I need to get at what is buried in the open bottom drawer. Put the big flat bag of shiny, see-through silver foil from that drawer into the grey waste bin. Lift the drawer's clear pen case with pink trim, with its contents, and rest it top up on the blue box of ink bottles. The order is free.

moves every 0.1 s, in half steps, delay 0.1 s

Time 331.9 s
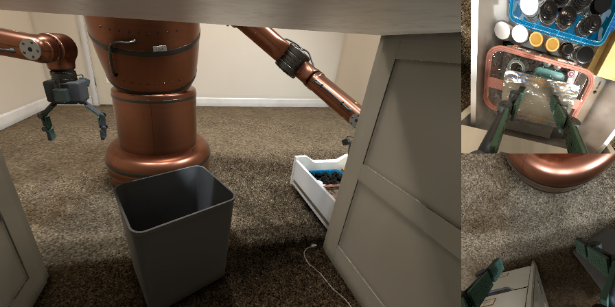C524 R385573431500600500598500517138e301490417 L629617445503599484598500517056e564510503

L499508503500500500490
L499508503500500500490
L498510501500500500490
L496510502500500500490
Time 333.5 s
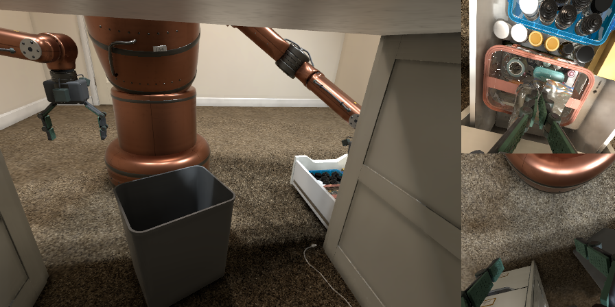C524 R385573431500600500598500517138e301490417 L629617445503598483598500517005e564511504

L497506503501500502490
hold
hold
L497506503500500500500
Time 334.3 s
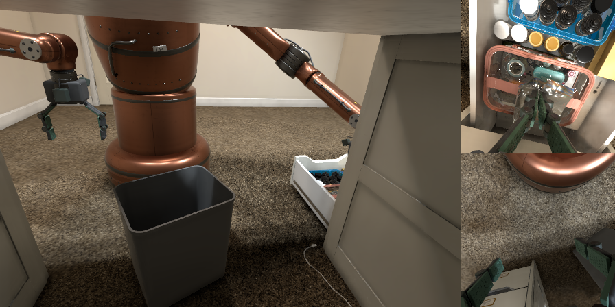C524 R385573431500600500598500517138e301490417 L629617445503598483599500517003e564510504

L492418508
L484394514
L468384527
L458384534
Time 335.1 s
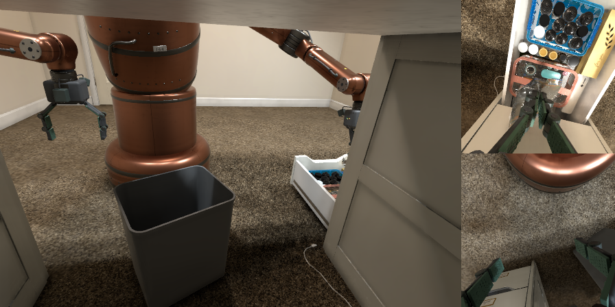C524 R385573431500600500599500517138e301490417 L621589451504598483598499517003e569493529

hold
hold
hold
hold
hold
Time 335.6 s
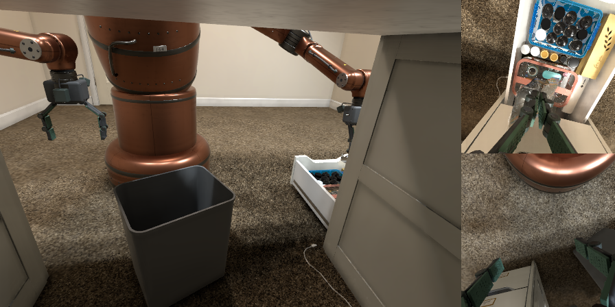C524 R385573431500600500598500517138e301490417 L620587452503599483599500517003e569490532

hold
hold
hold
hold
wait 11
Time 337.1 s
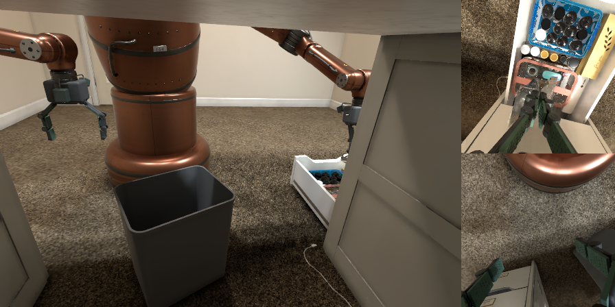C524 R385573431500600500598500517138e301490417 L620587452503599483599500517003e569490532

hold
hold
hold
hold
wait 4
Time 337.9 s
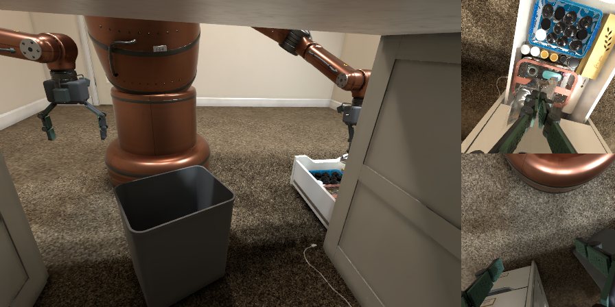C524 R385573431500600500598500517138e301490417 L620587452503599483598500517003e569490532

hold
hold
hold
hold
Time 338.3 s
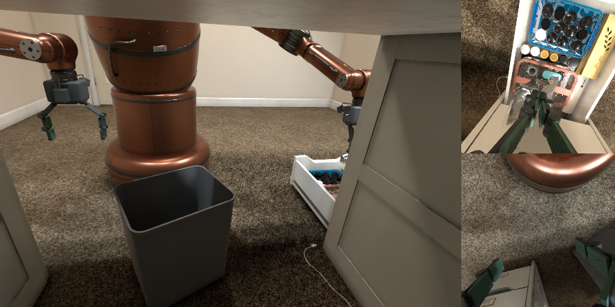C524 R385573431500600500598500517138e301490417 L620587452503599483599500517003e569490532

hold
hold
hold
hold
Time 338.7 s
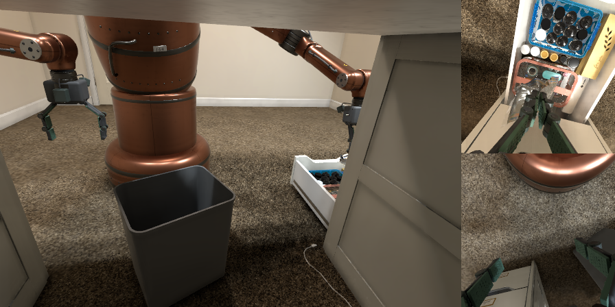C524 R385573431500600500598500517138e301490417 L620587452503599483598500517003e569490532

hold
hold
hold
hold
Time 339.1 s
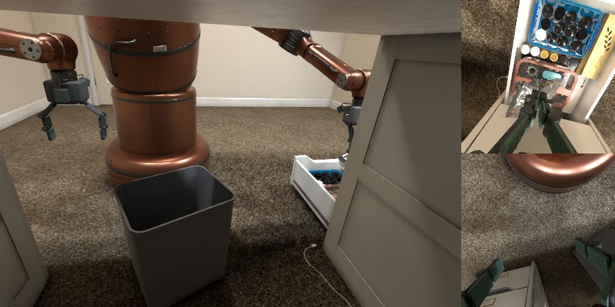C524 R385573431500600500598500517138e301490417 L620587452503599483598500517003e569490532

hold
hold
hold
hold
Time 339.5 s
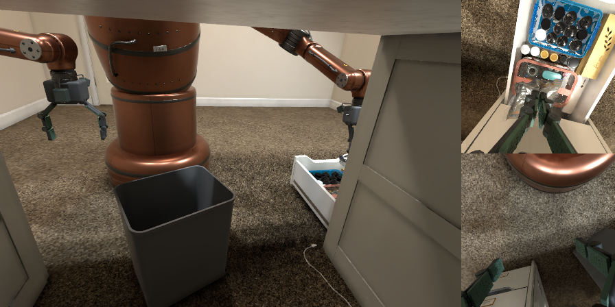C524 R385573431500600500598500517138e301490417 L620587452503599483599500517003e569490532

hold
hold
hold
hold
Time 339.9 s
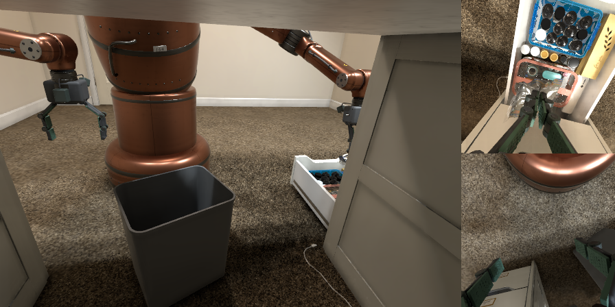C524 R385573431500600500598500517138e301490417 L620587452503599483599500517003e569490532

hold
hold
hold
hold
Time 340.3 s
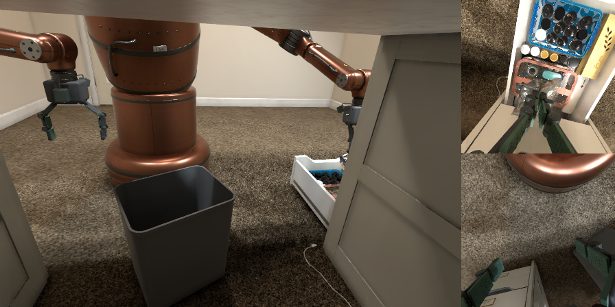C524 R385573431500600500598500517138e301490417 L620587452503599483599500517003e569490532

hold
hold
hold
hold
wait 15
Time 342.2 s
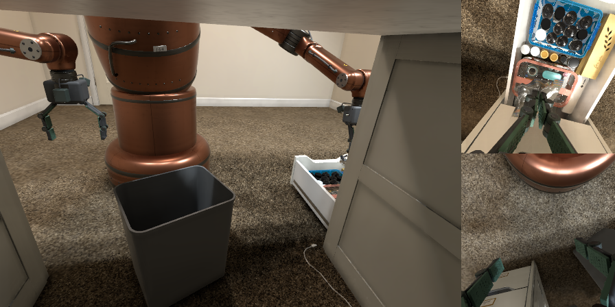C524 R385573431500600500598500517138e301490417 L620587452503599483599500517003e569490532

hold
hold
hold
hold
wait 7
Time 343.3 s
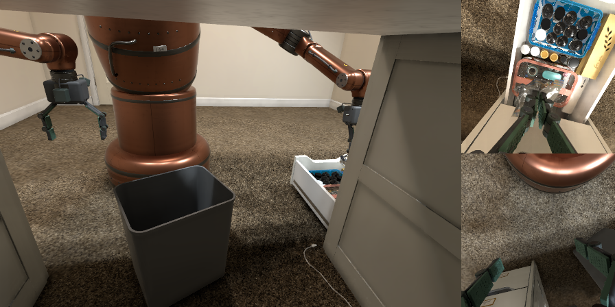C524 R385573431500600500598500517138e301490417 L620587452503599483599500517003e569490532

hold
hold
hold
hold
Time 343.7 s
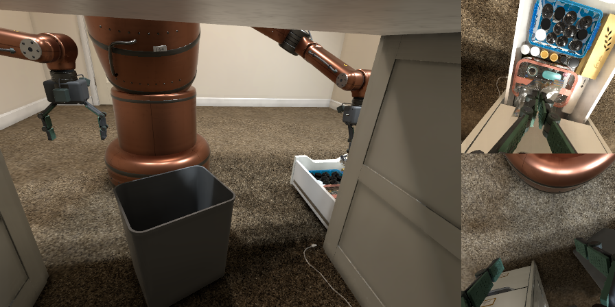C524 R385573431500600500598500517138e301490417 L620587452503599483599500517003e569490532

hold
hold
hold
hold
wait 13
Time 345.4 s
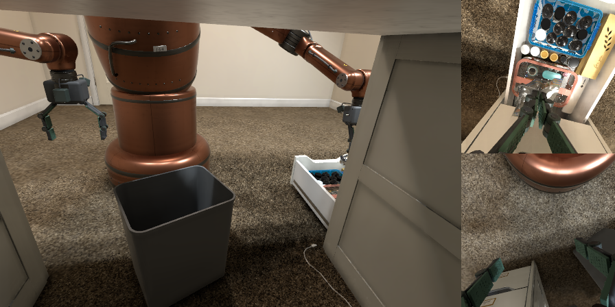C524 R385573431500600500598500517138e301490417 L620587452503599483599500517003e569490532

hold
hold
hold
hold
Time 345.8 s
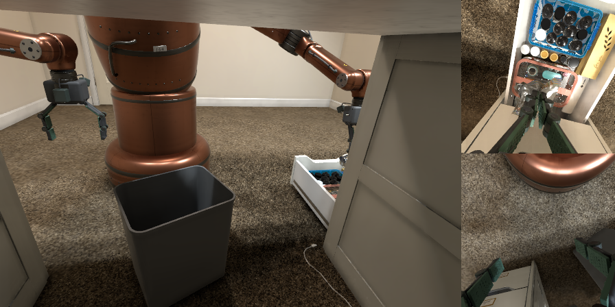C524 R385573431500600500598500517138e301490417 L620587452503599483599500517003e569490532

hold
hold
hold
hold
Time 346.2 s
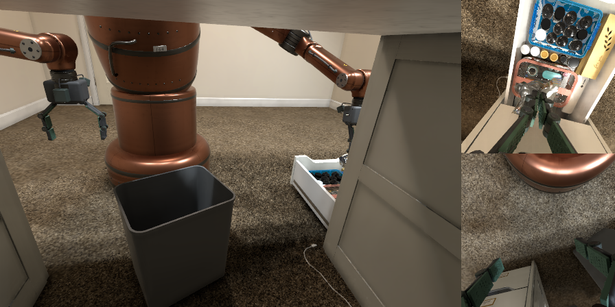C524 R385573431500600500598500517138e301490417 L620587452503599483598500517003e569490532

hold
hold
hold
hold
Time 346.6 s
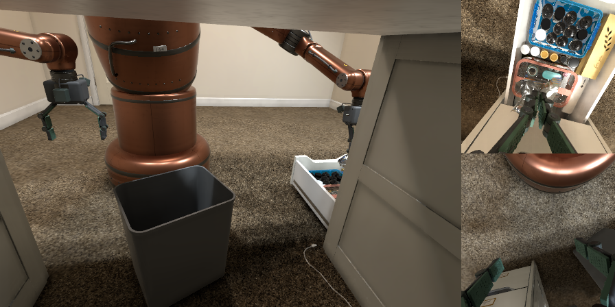C524 R385573431500600500598500517138e301490417 L620587452503599483599500517003e569490532

hold
hold
hold
hold
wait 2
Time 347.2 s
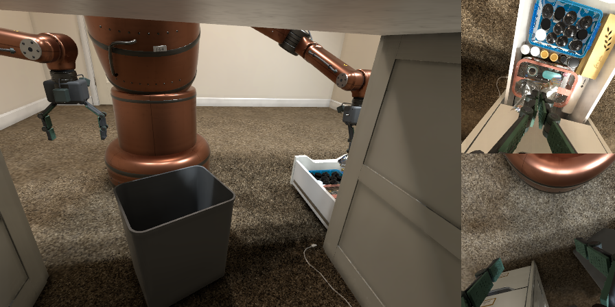C524 R385573431500600500598500517138e301490417 L620587452503599483599500517003e569490532

hold
hold
hold
hold
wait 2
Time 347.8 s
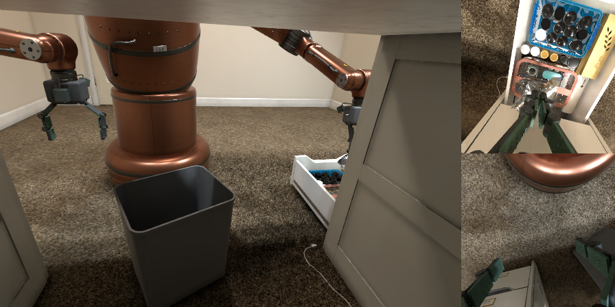C524 R385573431500600500598500517138e301490417 L620587452503599483599500517003e569490532

hold
hold
hold
hold
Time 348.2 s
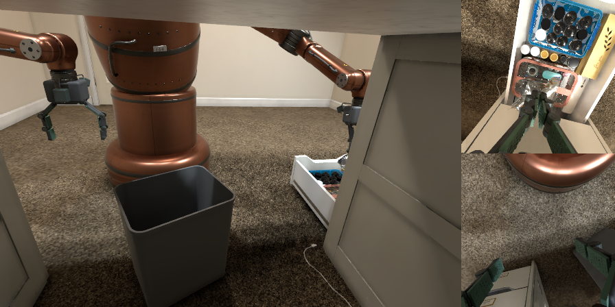C524 R385573431500600500598500517138e301490417 L620587452503599483599500517003e569490532

hold
hold
hold
hold
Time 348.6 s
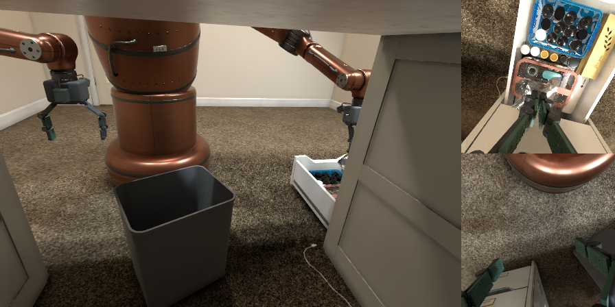C524 R385573431500600500598500517138e301490417 L620587452503599483599500517003e569490532

hold
hold
hold
hold
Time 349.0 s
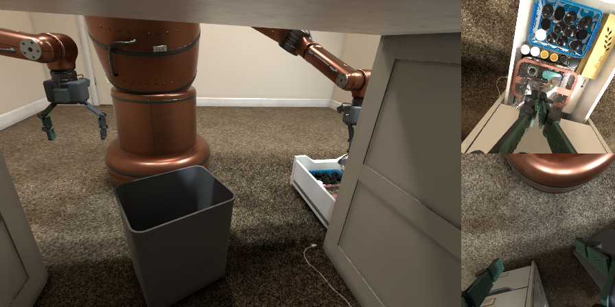C524 R385573431500600500598500517138e301490417 L620587452503599483599500517003e569490532

hold
hold
hold
hold
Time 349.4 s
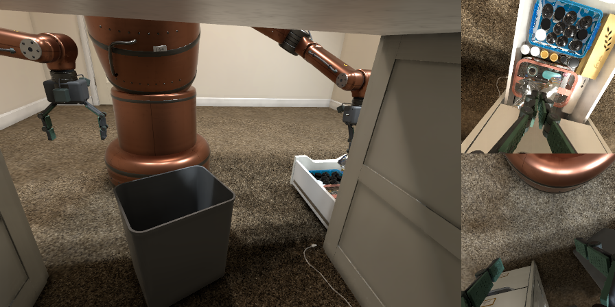C524 R385573431500600500598500517138e301490417 L620587452503599483599500517003e569490532

hold
hold
hold
hold
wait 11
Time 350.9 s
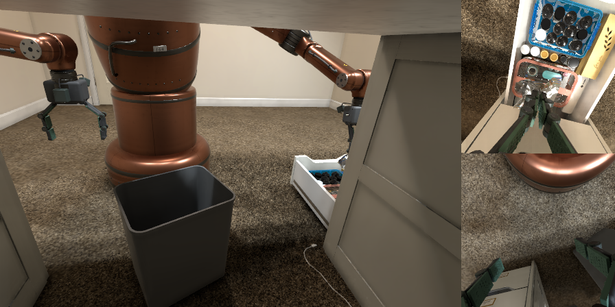C524 R385573431500600500598500517138e301490417 L620587452503599483599500517003e569490532

hold
L475494493
L446486487497504499500
L407478477496506500500
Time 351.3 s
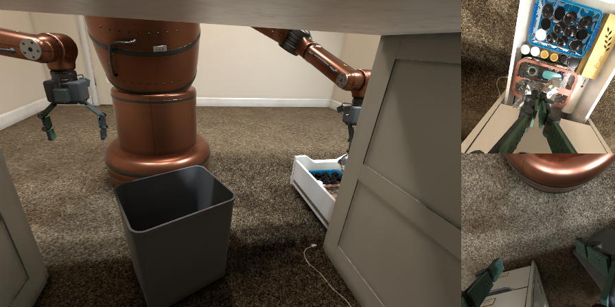C524 R385573431500600500598500517138e301490417 L620587452503599483599500517003e569490532

L383470473496508500500
L367468467494508501500
L364466464494510501500
L362466465494510501500
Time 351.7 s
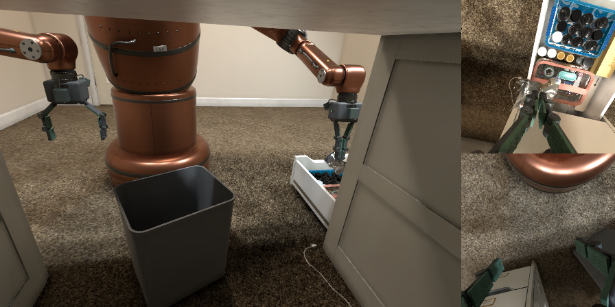C524 R385573431500600500598500517138e301490417 L605583448503598481599500514003e567489538

L361468463495510502500
L362468460495510502500
L362468456493510503500
L365470452494510501500
